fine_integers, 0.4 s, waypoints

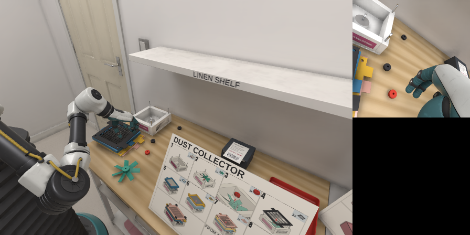R 333 -404 155, -8 -7 -99, 74 -68 -1, 47, tips 15 16 125, 24 78 125, 6 78 125, -10 40 66, -21 39 59. Base. Camera -220 -768 647, 81 20 -55, 23 -97 -1
33275,-40368,15519,28407,12471,-1587,4674,1505,1609,12455,2378,7771,12526,614,7795,12530,-962,4029,6611,-2113,3884,5946,0,0,0

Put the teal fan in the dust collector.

25009,-41354,5949,30844,5757,-31,4719,1519,1540,12456,2376,7800,12527,612,7797,12526,-969,4031,6550,-2093,3875,5947,4,13,0
